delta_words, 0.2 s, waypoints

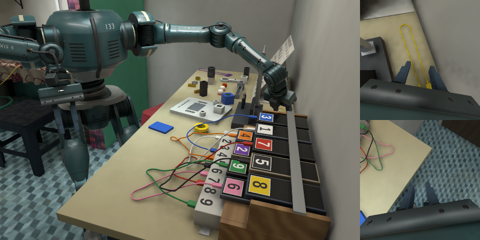R -314 363 666, 20 91 -37, -87 0 -49, 28. L 418 445 971, 41 84 37, 67 0 -74, 47. Base. Camera 503, 0 45 89, 100 -1 0

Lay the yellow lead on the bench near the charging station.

R right 0 L down 11 tipaway 0
